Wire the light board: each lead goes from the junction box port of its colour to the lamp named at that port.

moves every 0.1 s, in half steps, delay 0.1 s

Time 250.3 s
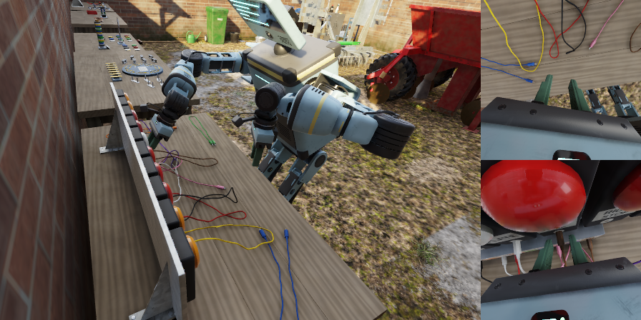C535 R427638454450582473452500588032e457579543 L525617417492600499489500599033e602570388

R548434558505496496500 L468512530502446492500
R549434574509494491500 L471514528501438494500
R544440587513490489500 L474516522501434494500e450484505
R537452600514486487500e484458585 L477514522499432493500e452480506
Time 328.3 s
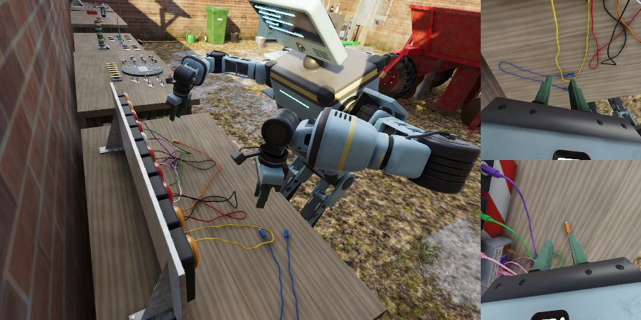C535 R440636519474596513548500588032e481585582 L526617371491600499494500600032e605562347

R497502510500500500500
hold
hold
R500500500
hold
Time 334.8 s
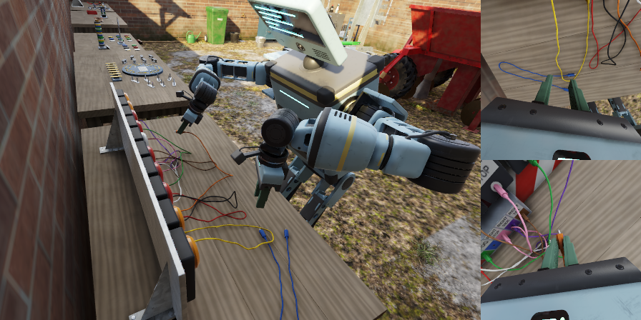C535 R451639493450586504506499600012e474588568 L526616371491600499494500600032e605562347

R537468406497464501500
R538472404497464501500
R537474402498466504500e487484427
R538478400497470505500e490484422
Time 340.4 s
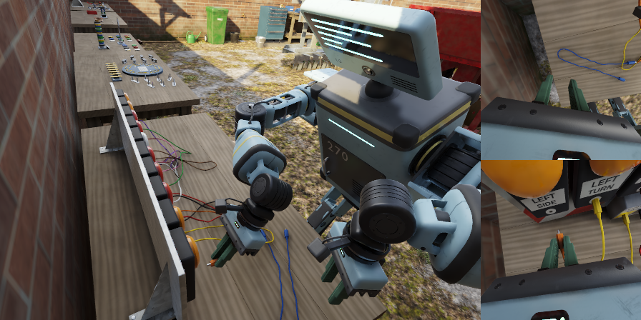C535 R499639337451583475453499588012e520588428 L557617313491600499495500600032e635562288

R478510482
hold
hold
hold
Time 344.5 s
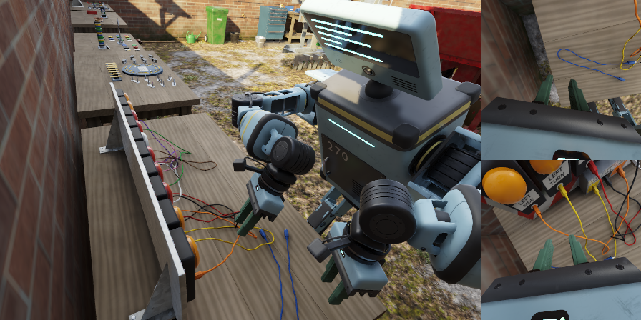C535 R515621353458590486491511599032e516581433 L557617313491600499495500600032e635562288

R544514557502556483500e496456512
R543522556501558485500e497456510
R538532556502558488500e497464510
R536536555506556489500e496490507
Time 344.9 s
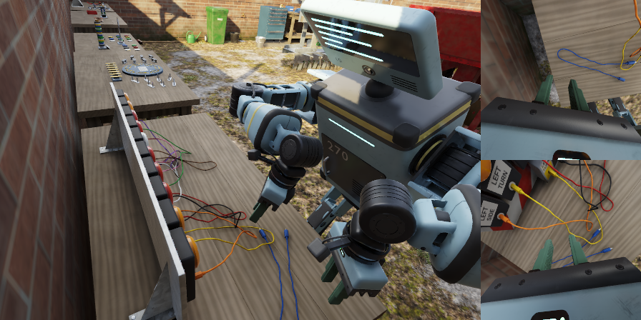C535 R525625365468595502534510593032e515573435 L557617313491600499495500600032e635562288

R536546555505556491500e494510506
R535558554506552494500e494510506
R532568551506546497500e495516504
R530576545505538498500e496532503
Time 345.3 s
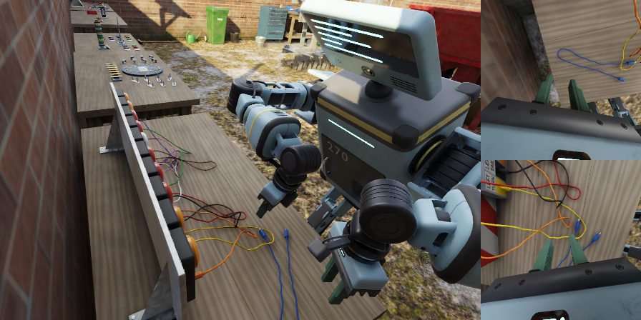C535 R533635378478596517570503571032e514572437 L557616313491600499495500600032e635562288

R525572534504524497500e496540503
R517562523503512499500
R508538511
R501510503500502500500
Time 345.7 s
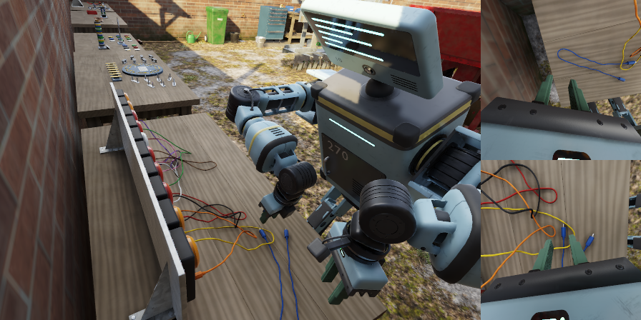C535 R538650386484596524583500556032e513580438 L557617313491600499495500600032e635562288

R500500500
hold
hold
R497514501509508505487
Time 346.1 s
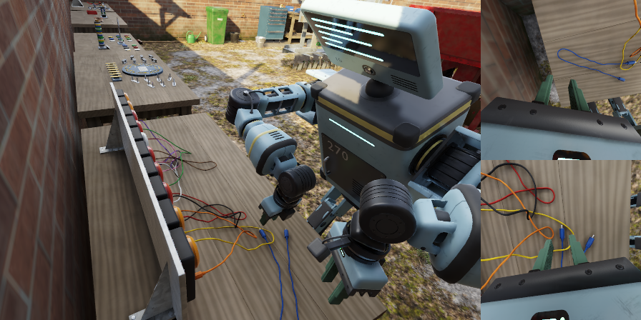C535 R538652386484596525583500555032e513581438 L557617313491600499495500600032e635561288

R496530503521516511500
R499538502528522515500
R501540503532524517500
R499544502525518513500
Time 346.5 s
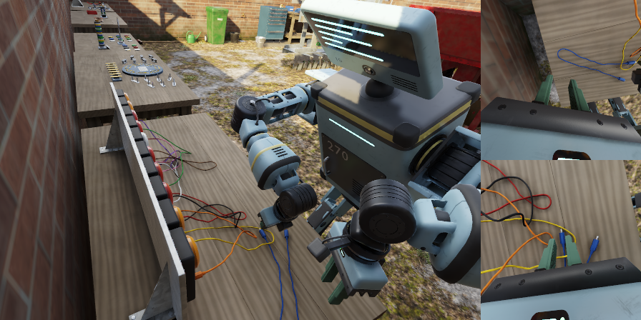C535 R538659387480588543590499543019e518585431 L557617313491600499495500600032e635561288

R499548502511510508500
R499544502504504505500
R500534500
R500524500
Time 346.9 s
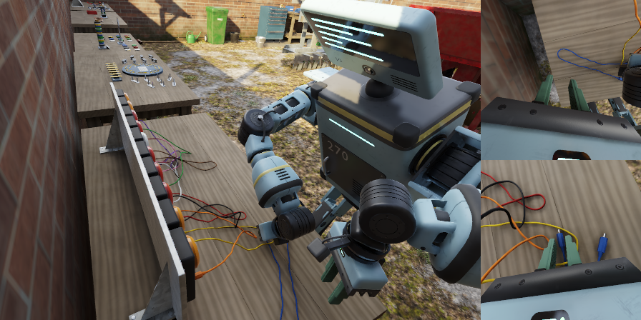C535 R538668387479583552593500537019e524592424 L557617313491600499495500600032e635561288

R500514500
hold
hold
hold
R500502500500500500481
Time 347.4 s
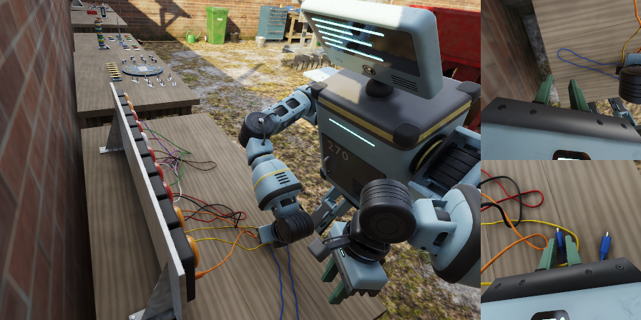C535 R538671387479583552593500537019e525594424 L557616313491600499495500600032e635561288

hold
hold
R496500498
hold
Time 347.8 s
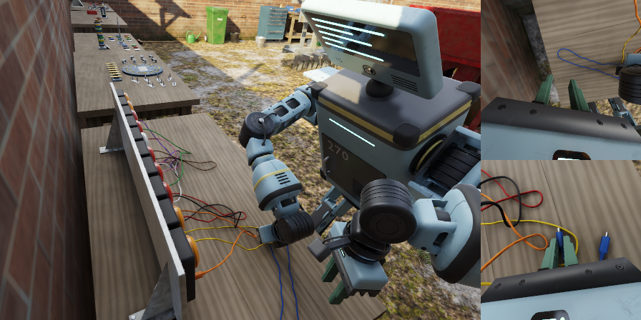C535 R538671387479583552593500537012e525594424 L557617313491600499495500600032e635561288

hold
hold
R492476523
R481450544e461446536
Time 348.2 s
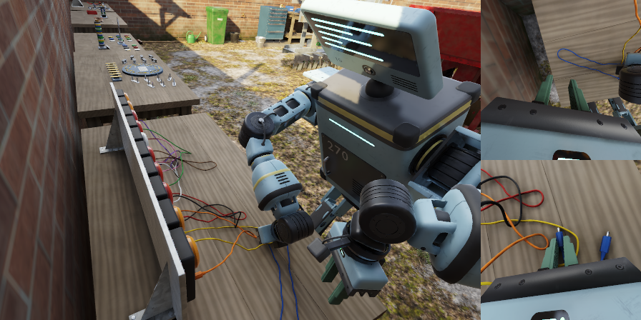C535 R538671387479583552593500537012e525594424 L557617313491600499495500600032e635562288

R467430562499498497500e451420551
R460422572499496497500e447420569
R449420575498488495500
R441424573497478494500
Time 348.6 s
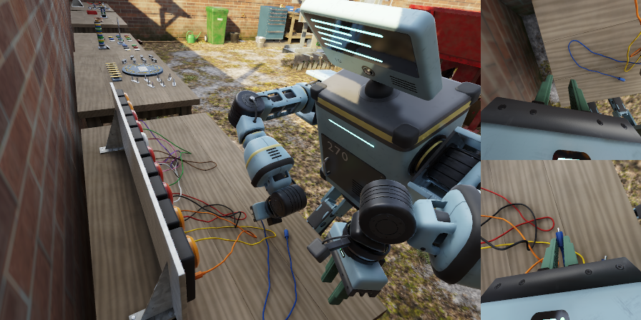C535 R531657399479584550592500539012e514580435 L557617313491600499495500600032e635562288

R435432567494468490500
R432440564492462489500
R431448558492456489500
R432456552492452489500
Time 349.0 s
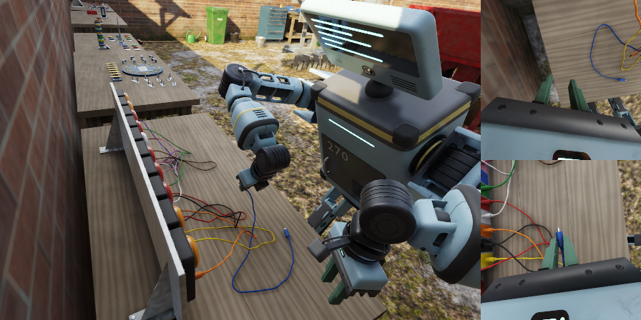C535 R518642415474588540581497559012e505567459 L557617313491600499495500600032e635562288

R431464549493450492500
R430470547491448495500e505478611
R429476544492446498500e510490609
R427480543494446499500e513512613
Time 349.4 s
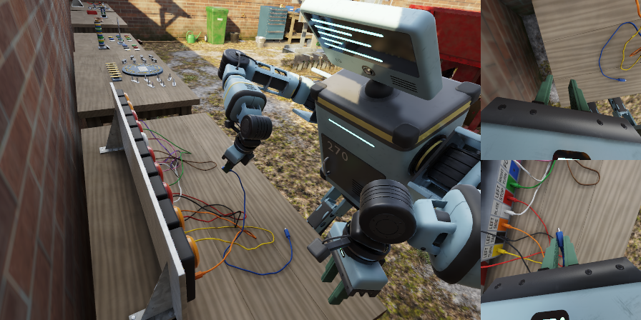C535 R502633426467592522552498585012e504561485 L557617313491600499495500600032e635562288

R423488552497448501500e519526614
R421496560498452504500e529522612
R419502563497454505500
R417502563498456508500
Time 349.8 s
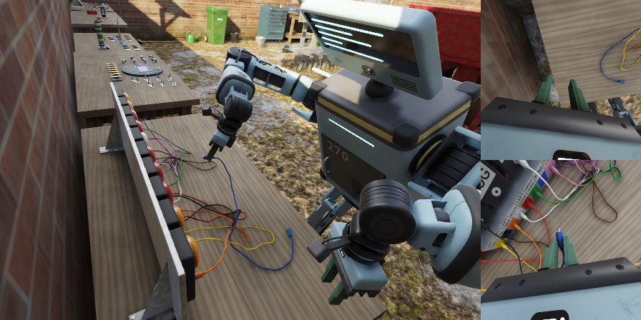C535 R486631437461592504515502599012e508565510 L557617313491600499495500600032e635562288

R415512562499456511500
R413520553498456512500
R412534542500456513500
R414548525500458513500
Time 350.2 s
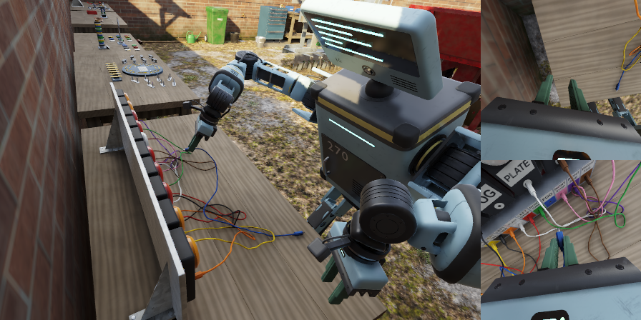C535 R467633451455588488481504598012e517572528 L557616313491600499495500600032e635562288

R419566500500464513500e491518491
R428584478500472513500e472516463
R444592464500482509500
R461590459
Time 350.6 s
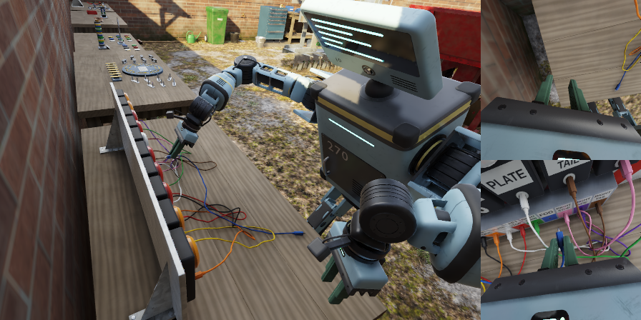C535 R449647452451583475456501590012e515577527 L557617313491600499495500600032e635562288

R478572457
R493554458
R500528470
hold
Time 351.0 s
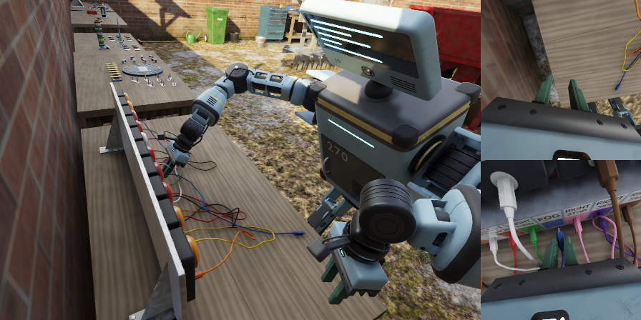C535 R443663444451583474453500588012e509583515 L557616313491600499495500600032e635562288

hold
hold
hold
R497500496
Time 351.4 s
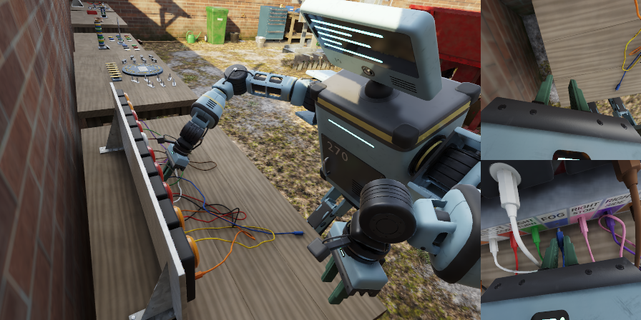C535 R443664443451583474453500588012e508584514 L557617313491600499495500600032e635562288

R492500494
R489500492
R489500492
R488500493
